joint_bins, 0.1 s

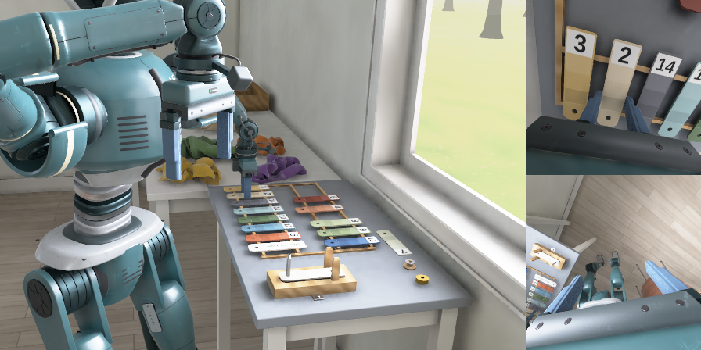R joints 130 45 -100 109 -58 98 -116, 376 -179 412, 0 0 -100, 0 -100 0, 110. L joints 69 134 -132 98 -77 32 -4, -51 601 22, 0 1 -100, 70 -71 0, 39. Torso joints 466. Base. Camera 869 -810 668, -49 81 -33, 85 53 3

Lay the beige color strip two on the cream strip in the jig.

128 128 128 128 128 128 128 255 121 130 134 135 127 129 132 77 128 128 128 128
